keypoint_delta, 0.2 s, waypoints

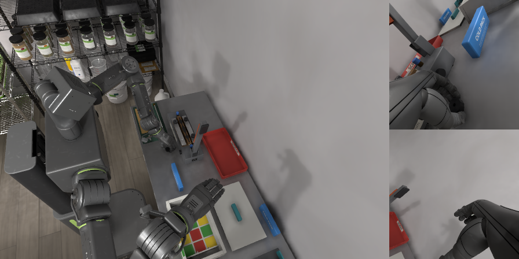R 66 635 244, 33 87 38, 57 -50 65, 81, tips 13 -10 103, 18 89 104, 3 90 105, -11 90 102, -24 88 86. L -74 1114 684, 0 100 0, -95 0 32, 23, tips 12 -22 104, 20 -57 105, 5 -59 105, -8 -35 47, -18 -35 43. Base. Camera 1978, 5 80 59, 100 -7 0

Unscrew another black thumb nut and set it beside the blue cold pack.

R500500500 L500500500496501502506501499t500504500i500498500m500499500r500502502l500501501
